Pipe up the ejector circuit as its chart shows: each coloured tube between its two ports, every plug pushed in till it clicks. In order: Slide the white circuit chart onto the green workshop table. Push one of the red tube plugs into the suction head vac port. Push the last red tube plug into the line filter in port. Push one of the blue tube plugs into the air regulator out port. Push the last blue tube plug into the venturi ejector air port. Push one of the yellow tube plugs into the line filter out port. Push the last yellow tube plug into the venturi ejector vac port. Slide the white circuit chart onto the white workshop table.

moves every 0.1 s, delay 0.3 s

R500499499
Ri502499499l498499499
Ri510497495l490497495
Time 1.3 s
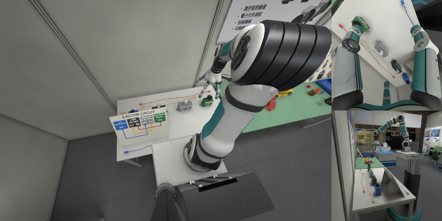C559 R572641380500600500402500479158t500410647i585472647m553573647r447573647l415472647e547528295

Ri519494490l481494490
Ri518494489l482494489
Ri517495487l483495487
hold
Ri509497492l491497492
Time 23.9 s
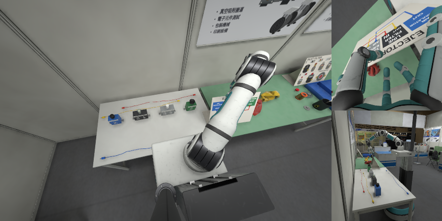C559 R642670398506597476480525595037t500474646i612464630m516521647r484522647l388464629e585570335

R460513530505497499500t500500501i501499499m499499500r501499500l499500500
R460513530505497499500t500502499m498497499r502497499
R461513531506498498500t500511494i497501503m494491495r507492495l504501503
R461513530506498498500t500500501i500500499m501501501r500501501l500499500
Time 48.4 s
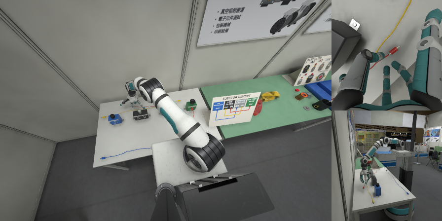C559 R422725403483599499507502600027t500479647i609465633m512517647r487517647l389464631e486601340

hold
hold
hold
R497502503
R492506506
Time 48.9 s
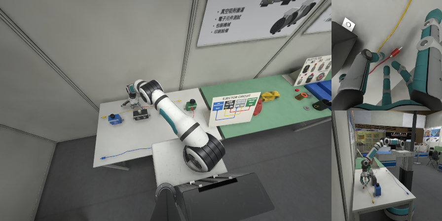C559 R422729403483599502509500600027t500479647i609465633m512517647r487517647l389464631e485605340

R490510506500501500500
R491511506
R495511504
R498510501
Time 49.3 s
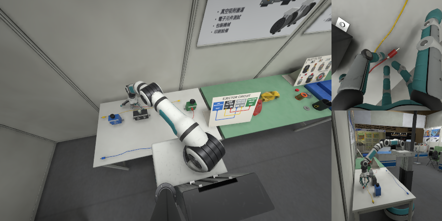C559 R420732405483599501510500600027t500479647i609465633m512517647r487517647l389464631e484609340

R499509500
R501508499
R501504499
hold
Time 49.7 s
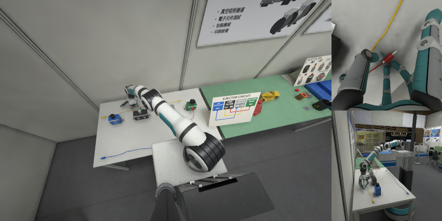C559 R417737407483599501510500599027t500479647i609465633m512517647r487517647l389464631e484620339

hold
Rt500502500m499499500r500500501
Rt500505500m497496500r502498501
Rt500505500
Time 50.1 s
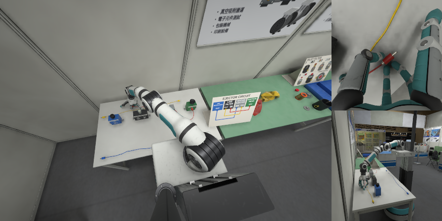C559 R417738407483599502510500599025t500479647i609465633m512517647r488516646l389464631e484624339

Rt500505500m497496500r502498501
Rt500505500m497496500r502497501
Rt500501500m497495500r502497501
Rt500507496m496495496r502496497l499500499
Rt500519487i501500499m490486488r509488490l501500501
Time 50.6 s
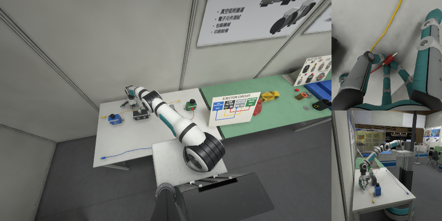C559 R417738407483599502510500599016t500484647i609465633m509513647r491513646l389464631e484624339

Rt500530477i498501502m485479480r514480482l504501504
R502501498t500531475i496501504m484477479r515479481l507502506
R502501498500501501500t500530476i495501504m484478480l508502506
Rt500529477i495501503
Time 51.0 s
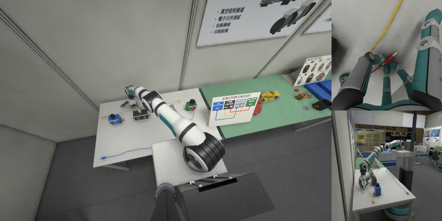C559 R417738407483599502510500599012t500486646i608465633m508511646r492511645l389464631e484624339

Ri495502503
Ri496502503r514479482
Ri494502504
R500499499
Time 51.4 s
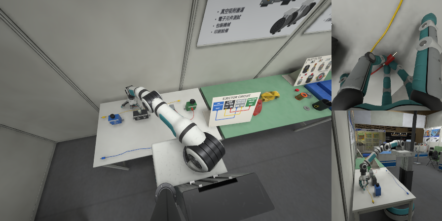C559 R417738407484599501511500599010t500487645i603466638m508511645r493511644l390465632e484624339

R500494499500501502500
R501485499500503502500
R501470500499506502500t500527479i498501501m485479482r513480484l506502505
R502457499497507502500t500522485m488483487r510484488l506502504
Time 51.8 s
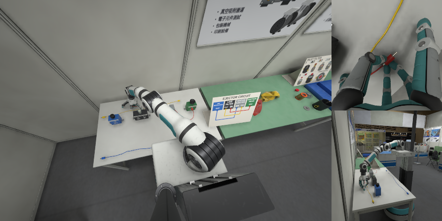C559 R417738407484599501511500599010t500487645i596469642m508511645r493511644l391465632e484624339

R505450500496508502500t500524483m487482485r511483487l506502504
R510449500496510502500t500522484i498500501m488483486r510484488l507502504
R522455502495512503500t500525482m486481484r511482486l507502504
R534464503494513503500t500528478m485479481r513480483l507502504
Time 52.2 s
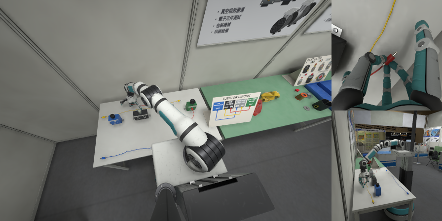C559 R417727407482598500518503598010t500487645i594470644m508511645r493511644l398467638e484611340

R545478505495513503500t500529477m484478480r514479482l506502503
R550490506495513504500
R552496506495512504500t500527480m485479482r512480484l503501501
R553498506496511504500t500522485i499501500m488483487r509484488l503501501
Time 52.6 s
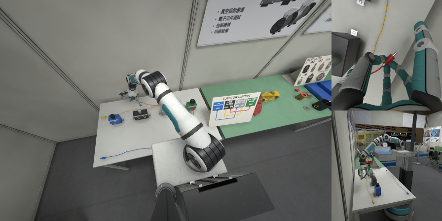C559 R426708408477597497535511593010t500487645i592470644m508511645r493511644l406470643e491590341

R553499504496512503500t500521486m489484488r509485489
R552499499495512503500l500500501
R549499489496513505500i498501501l499500500
R545499478496514505500
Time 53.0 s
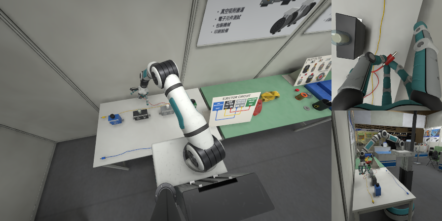C559 R448705411470595496551519584010t500487645i591470645m508511645r493511644l411471645e503579344

R536499465496514505500
R526499456497513505500
R519499451498512505500
R515500449498512505500
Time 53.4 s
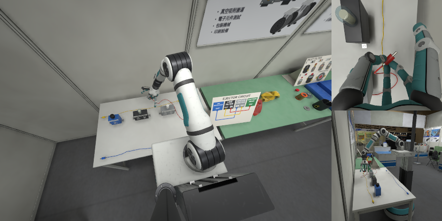C559 R469705406463593496565529570010t500487645i590471645m508511646r493511644l411471645e515570345

R508500450498512505500
R501499452498512505500
R491499456498511505500
R482500459498511506500
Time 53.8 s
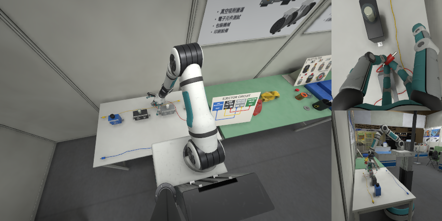C559 R478705386455590502575536555010t500487645i589471646m508511646r493511644l411471645e520559339

R475502463499512506500
R471504468499512506500
R472509473499511505500t500523484m487483486r509484488
R478517479500511505500
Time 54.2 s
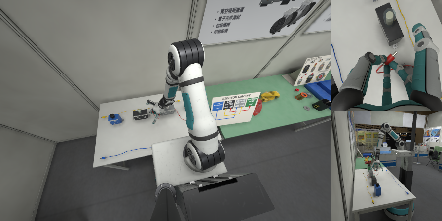C559 R474705367449586508580544540010t500487645i589471646m508511646r493511644l411471645e517554333

R486524485501510505500
R493528492501509505500t500525482m486481484r511481486
R497527496500508504500t500528478m484479481r512479483
R500521498500506503500t500525482m486481484r511481486
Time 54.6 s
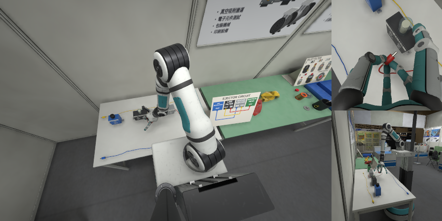C559 R462710355445582516583550525010t500487645i589471646m508511646r493511644l411471645e505558331

R501514499t500522485i499500500m488484487r509484489l501500500
R501506499501501501500t500521486m489484488r508485489
hold
R501498499i501500500l499500500
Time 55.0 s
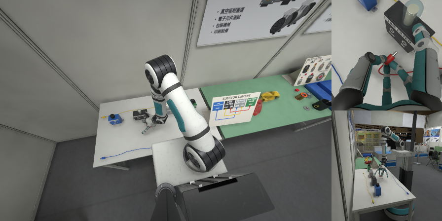C559 R459721353443579523582555516010t500487645i589471646m508511645r493510644l411471645e497570336

hold
R500499502
R498499508500501500500
R496500514499502500500
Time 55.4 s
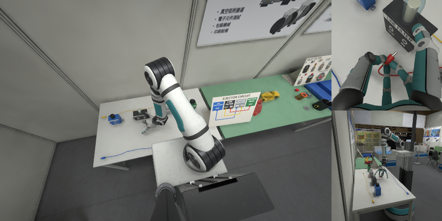C559 R459723353443578524582555515010t500487646i589471646m508511645r493510644l411471645e496572337

R495504518
R494509517498501500500
R496513509496501500500
R497511503494500499500
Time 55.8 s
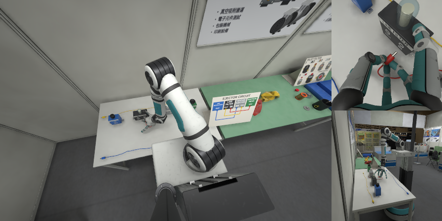C559 R457724357443579525582555514010t500487646i589471646m508511645r493510644l411471645e496573337

R498506501490500498500t500523484i499501500m488483486r509483488
R498502501487500497500t500526481i497504502m486481484r511481486
R499501502488500497500t500528478m484479481r512479483
Rt500529477i495507504m484478480r513478482
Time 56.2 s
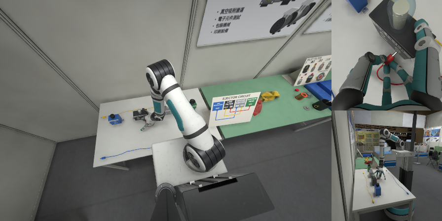C559 R455728362444580520583556509010t500487646i594466642m508511645r493510644l411471645e496577340

R500505500
R500506499498500499500
R499506499501500500500
R500506498502500500500
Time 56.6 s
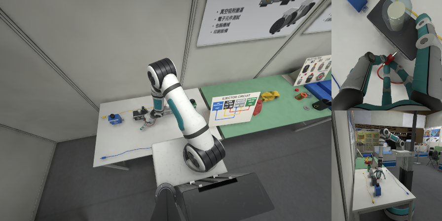C559 R454727363445582513583555505009t500487645i597461639m507511645r493510644l411471645e498575341

R501504498501500500500
R501503498499499499500
R501502498498500499500
hold
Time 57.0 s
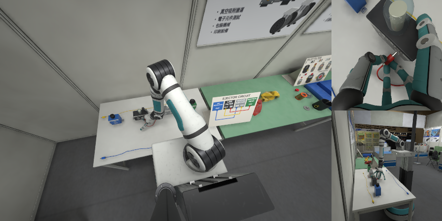C559 R454729363444581519583555508009t500487645i597462639m507511645r493510644l411471645e497577340

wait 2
R501503498
hold
R501504497
R501504497i495507504
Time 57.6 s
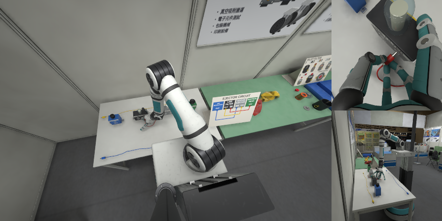C559 R454729363444581520583555509009t500487645i597463639m507511645r493510644l411471645e496577340

hold
Ri495507504
hold
hold
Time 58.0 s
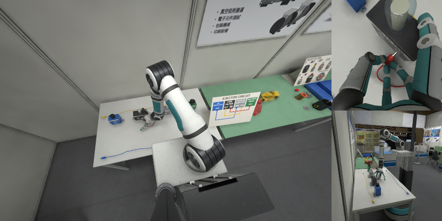C559 R454730363444580520583555509009t500487645i599462638m507511645r493510644l411471645e496578340

R501503500
R501503502496500499500
R500502503495500499500
R500501503494500499500i495507504
R501500503494500499500
R501499504494500499500
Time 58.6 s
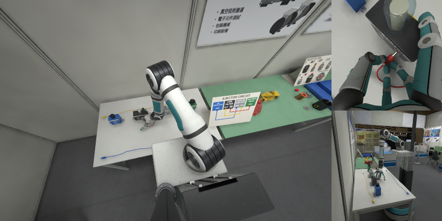C559 R454730363444580520583555509009t500487645i600462637m507511645r493510644l411471645e496578341

R500499505495500499500
R500500505497500499500
R500500504498501499500
R501500503
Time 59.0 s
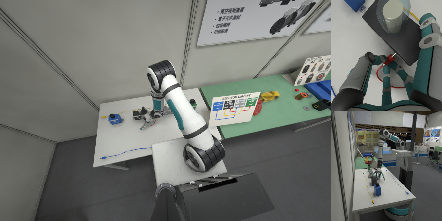C559 R454730365445582514583555506009t500487645i601464637m507510645r493510644l411471645e498578342

hold
hold
R501500501
R501501499t500523484i497502502m489483487r511483487
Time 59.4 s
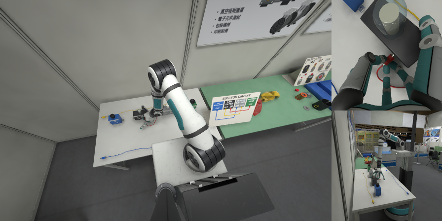C559 R454730365446583512584554505009t500487645i599466638m507510645r493510644l411471645e498578342

Rt500508495i499501501m496494496r504494496
Rt500499500i499500500m499500500r499500500
Ri499500500m500501500r499501500
Rt500500499i499501501
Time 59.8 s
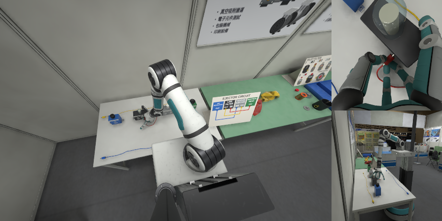C559 R454730365446583512584554505009t500487645i599466638m507510645r493510644l411471645e498578341

Rm501501500r500501500
Rr500501500
R500499499501496500500
R500499498503493500500t500498501i512499492m501500501r498503502l476492484
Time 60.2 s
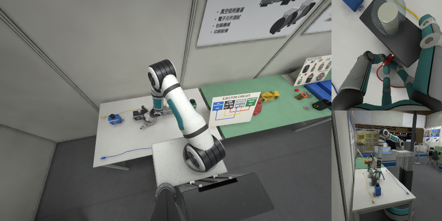C559 R454730365446583512584554504013t500484646i600465638m508511645r492511645l411471645e498578341

R500500498503495500500t500504499m499497499r501499500l477492484
R500499498501498500500t500516491i505500497m492488492r508489493l487495491
R501499499t500527481i494502504m486480483r514480484
Rt500528478i494502505m484477479r515480482l504501503
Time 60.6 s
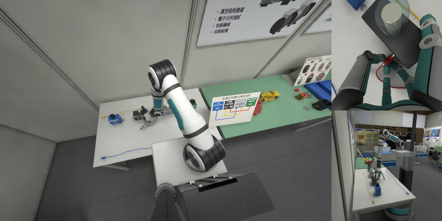C559 R454730365446583511584554510016t500483646i603465636m508513646r491513645l405469643e498578341

R500499502t500523483i494502505m487480484r512483486l506502505
R500499505t500518488i494502504m489483488r510487490l506502505
Rt500520487i494502504m489482487r511486489l506502504
R500499504t500523484i494502504m488480485r514484486l503501502
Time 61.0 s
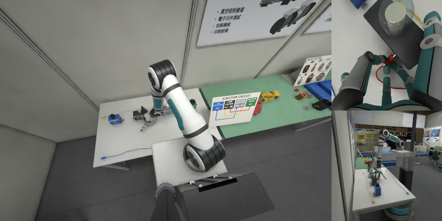C559 R454730365445583511584553512010t500487644i605466635m507512645r493510644l393465635e498578341

Rt500526481i493502504m487477482r516482484l502501501
Rt500527479m486476481r516481482l503501502
Rl504502502
R499500504i493502504r517481482l504502502
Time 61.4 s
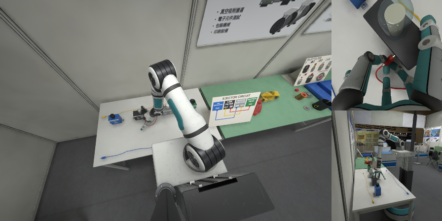C559 R453730366446583510584553512010t500487644i601467639m506511645r492510644l401468640e498578342

R499500505
R500500506l504501502
R500500507m487476480l505501502
R499500508
R498499508
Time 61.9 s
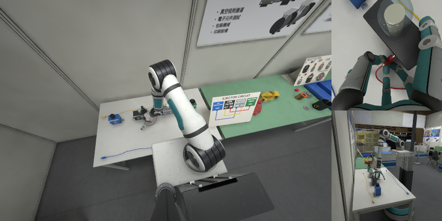C559 R453730366446583510584553512010t500487644i600468639m506511645r491510644l406470643e498578342

R498499508m486478481r516480482
R497500509
R498501510
hold
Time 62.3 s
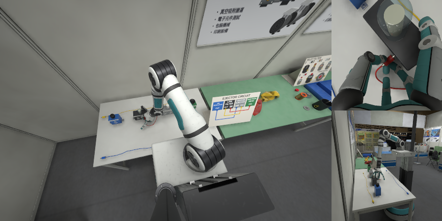C558 R453730366446583510584553512010t500487644i599468639m505511645r491510644l410471645e498578343

R499501511
R499500511
R498500511
hold
R498500511
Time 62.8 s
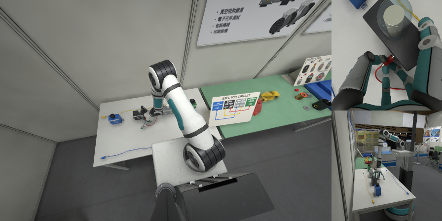C558 R453730367445583510584553513010t500487644i598468640m505511644r490509644l411471645e498579343

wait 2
R499500507
R500500503
R501501499
R502501497
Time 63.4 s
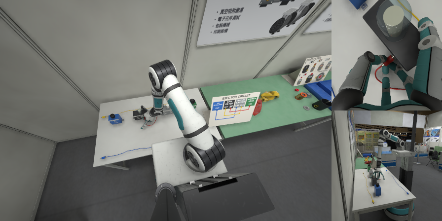C558 R453730367445583510584553513010t500487644i598468640m504511644r490509644l411471645e498579343

R502501497
hold
R502500497
hold
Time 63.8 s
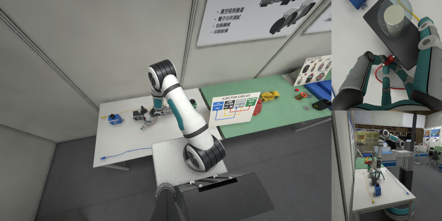C559 R453730365445583511584554512010t500487644i598468640m505511645r491509644l411471645e498578342

hold
R501501499
R501501500t500521485i496502503m488483486r511485488
Rt500508495i499501501m496494496r504495496
Rt500499500i499500500m501500500r501500500
Ri499500500r500501500
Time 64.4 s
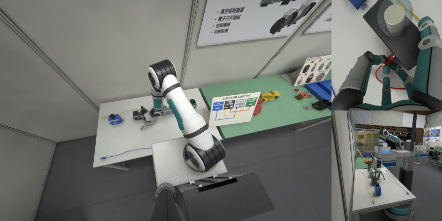C559 R453730365445583511584553512010t500487644i599468639m506511645r492509644l411471645e498578341

R501500498t500502499i512496491m500497499r501500500l477493485
Rt500515491i509498495m493488492r508491493l481494488
Rt500526482i501500500m487480484r514482485l492498495
R501500499t500528478i494502505m485477481r515480482l505502503
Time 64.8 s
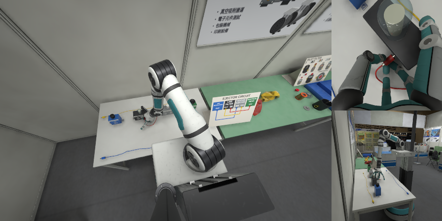C559 R453730365445583511584553512014t500484645i600467638m507512645r491511645l410470644e498578342

Rt500527479i494502505
R500500502i494502504r514481483l506502504
R500500505i494502504r515481483l507502504
R500500505l507502504
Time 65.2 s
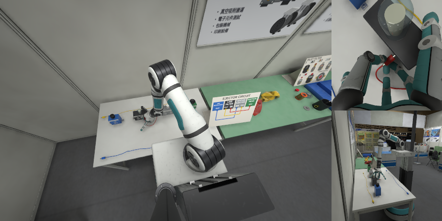C559 R453730365445583511584553512010t500487644i604466637m506511644r492509644l397467637e498578341

Ri494502504l507502504
hold
Ri494502504l505502503
hold
